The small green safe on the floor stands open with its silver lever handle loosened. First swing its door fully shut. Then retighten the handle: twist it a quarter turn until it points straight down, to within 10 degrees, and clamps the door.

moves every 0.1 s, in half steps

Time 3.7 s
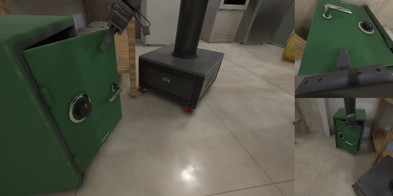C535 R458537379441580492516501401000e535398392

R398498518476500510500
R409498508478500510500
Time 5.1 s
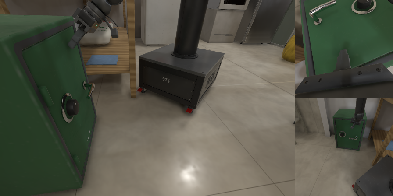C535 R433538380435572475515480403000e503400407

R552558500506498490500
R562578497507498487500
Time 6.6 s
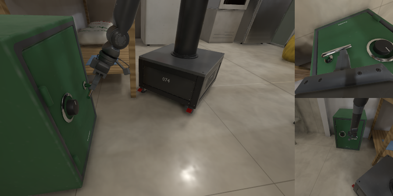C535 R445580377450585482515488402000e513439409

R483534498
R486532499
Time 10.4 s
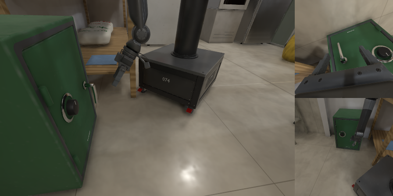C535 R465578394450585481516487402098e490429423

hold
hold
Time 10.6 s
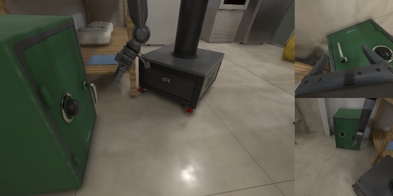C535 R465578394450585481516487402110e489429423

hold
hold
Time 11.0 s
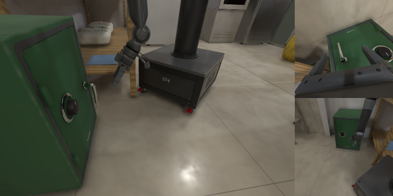C535 R465578394450585481516487402110e489429423

hold
R500500500
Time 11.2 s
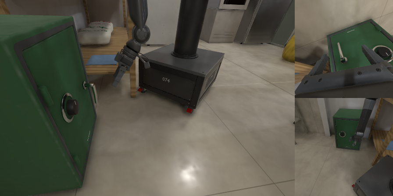C535 R465578394450585481516487402110e489429423

hold
hold
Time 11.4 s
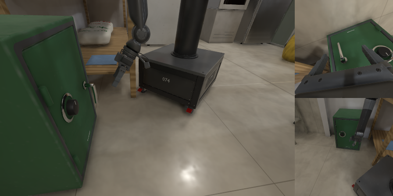C535 R465578394450585481516487402110e489429423

done
